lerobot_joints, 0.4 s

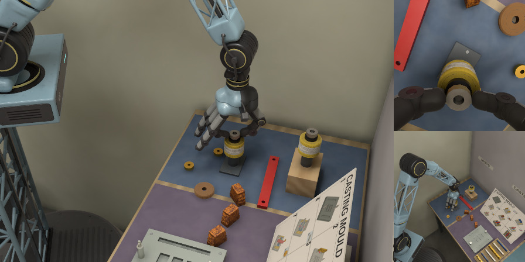R joints 2 37 -13 113 16 31 155, 644 -131 968, -1 0 -100, -100 3 1, 28, tips 0 -28 157, 30 103 173, 0 24 160, -30 100 175. Torso joints 608. Camera 404 -1133 1842, 10 76 -64, 99 -14 -1
{"j1.pos": 2.0, "j2.pos": 37.5, "j3.pos": -13.3, "j4.pos": 113.4, "j5.pos": 15.8, "j6.pos": 31.2, "j7.pos": 155.4, "grip.pos": 19, "thumb_x.pos": 0.0, "thumb_y.pos": -27.6, "thumb_z.pos": 157.1, "index_x.pos": 30.3, "index_y.pos": 103.5, "index_z.pos": 173.2, "middle_x.pos": 0.0, "middle_y.pos": 24.0, "middle_z.pos": 159.6, "ring_x.pos": -30.3, "ring_y.pos": 100.2, "ring_z.pos": 174.5, "t1.pos": 608.3}

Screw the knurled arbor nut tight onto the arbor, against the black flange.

{"j1.pos": 8.9, "j2.pos": 36.9, "j3.pos": -4.8, "j4.pos": 113.3, "j5.pos": 6.1, "j6.pos": 30.6, "j7.pos": 133.1, "grip.pos": 24, "thumb_x.pos": 0.0, "thumb_y.pos": -32.2, "thumb_z.pos": 157.2, "index_x.pos": 30.3, "index_y.pos": 110.9, "index_z.pos": 167.6, "middle_x.pos": 0.0, "middle_y.pos": 28.6, "middle_z.pos": 159.5, "ring_x.pos": -30.3, "ring_y.pos": 115.6, "ring_z.pos": 165.0, "t1.pos": 607.8}
